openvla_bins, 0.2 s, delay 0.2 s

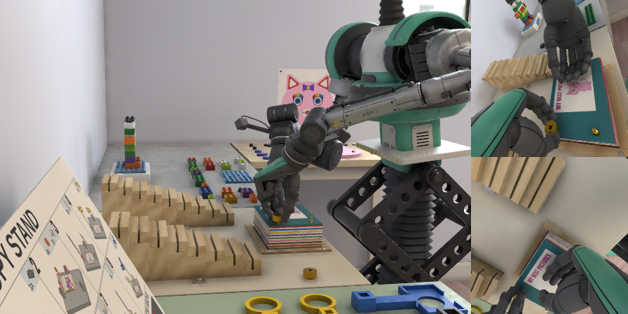R 95 84 1244, 1 51 -86, -7 86 50, 14, tips 15 32 124, 21 61 125, 4 62 125, -13 62 121, -28 64 110. L 92 118 1151, -1 99 17, 64 13 -75, 18, tips 15 -32 124, 24 -64 125, 7 -65 125, -10 -43 56, -22 -42 51. Base. Camera 391, 1 -98 -17

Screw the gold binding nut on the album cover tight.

128 128 128 128 128 128 48 128 128 128 128 128 128 128 128 128 128 128 128 128 128 128 127 127 128 127 205 142 8 129 124 126 127 129 128 127 129 128 128 128 128 128 128 128 128 128 128
